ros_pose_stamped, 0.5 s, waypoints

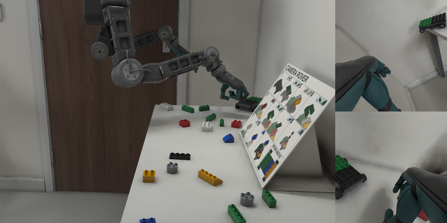R 524 -203 66, 10 17 -98, 87 -50 0, 25, tips 16 19 107, 16 74 108, 6 43 75, -10 40 66. L 360 231 120, 1 0 -100, -100 0 -1, 96, tips 15 12 123, 21 -106 124, 4 -106 125, -13 -107 122. Base. Camera 158 -1616 449, 6 96 -29, 100 -6 1
right_pose: {position: {x: 0.5235, y: -0.2035, z: 0.0661}, orientation: {x: -0.860, y: -0.500, z: -0.085, w: 0.047}}
right_gripper: {position: 0.0251}
right_thumb: {thumb_x: 0.0156, thumb_y: 0.0187, thumb_z: 0.1072}
right_index: {index_x: 0.0163, index_y: 0.0742, index_z: 0.1081}
right_middle: {middle_x: 0.0063, middle_y: 0.0435, middle_z: 0.0746}
right_ring: {ring_x: -0.0099, ring_y: 0.0402, ring_z: 0.0656}
left_pose: {position: {x: 0.3598, y: 0.2310, z: 0.1203}, orientation: {x: -0.708, y: 0.706, z: -0.001, w: 0.003}}
left_gripper: {position: 0.0960}
left_thumb: {thumb_x: 0.0150, thumb_y: 0.0120, thumb_z: 0.1231}
left_index: {index_x: 0.0211, index_y: -0.1057, index_z: 0.1242}
left_middle: {middle_x: 0.0040, middle_y: -0.1062, middle_z: 0.1253}
left_ring: {ring_x: -0.0126, ring_y: -0.1069, ring_z: 0.1215}
base: {forward: 0.0000, left: 0.0000, turn_left: 0.000}

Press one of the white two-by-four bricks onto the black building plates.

right_pose: {position: {x: 0.6302, y: -0.0894, z: 0.0862}, orientation: {x: -0.925, y: -0.381, z: 0.002, w: 0.000}}
right_gripper: {position: 0.0278}
right_thumb: {thumb_x: 0.0160, thumb_y: 0.0171, thumb_z: 0.1062}
right_index: {index_x: 0.0163, index_y: 0.0764, index_z: 0.1081}
right_middle: {middle_x: 0.0063, middle_y: 0.0434, middle_z: 0.0747}
right_ring: {ring_x: -0.0099, ring_y: 0.0402, ring_z: 0.0655}
left_pose: {position: {x: 0.3606, y: 0.2319, z: 0.1207}, orientation: {x: -0.708, y: 0.706, z: -0.001, w: 0.003}}
base: {forward: 0.0001, left: -0.0001, turn_left: 0.000}
